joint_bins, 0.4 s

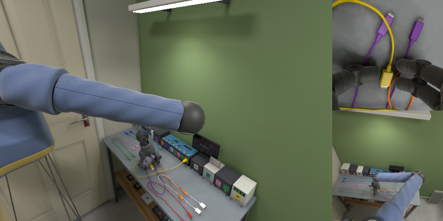R joints 73 43 -112 110 -59 -35 170, 631 -241 6, 19 -6 -98, 93 -30 20, 23, tips 0 -23 158, 15 22 160, -15 22 160. Torso joints 891. Base. Camera 37 -882 814, 69 60 -41, 66 -75 1

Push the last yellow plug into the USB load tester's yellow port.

128 128 128 127 128 128 127 18 128 134 128 128 121 128 128 122 128 128 128 128 128
